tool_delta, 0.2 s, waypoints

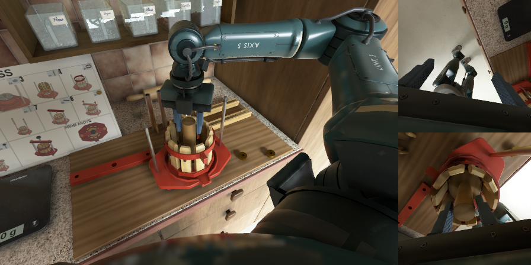R -26 327 352, -1 100 1, 99 1 -16, 42. L -377 165 -54, 0 100 0, 21 0 98, 110. Base. Head -38 45. Camera 1409, 0 70 71, 100 0 0

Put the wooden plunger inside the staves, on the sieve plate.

R500500500500500500512 L500500500
